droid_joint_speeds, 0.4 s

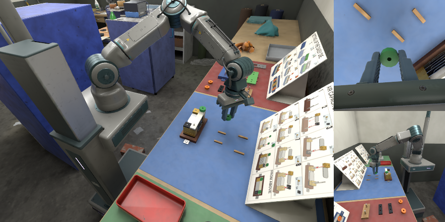R joints 33 61 -65 100 64 63 14, 198 -511 94, 1 -1 -100, -71 71 -2, 29. Torso joints 562. Base. Camera -372 -514 588, 67 35 -66, 42 -90 -5

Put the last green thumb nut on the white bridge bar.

[-0.08, -0.58, -0.02, 0.72, -0.30, -0.38, -1.65, 0.86, 0.000, 0.000, 0.000, 0.000]
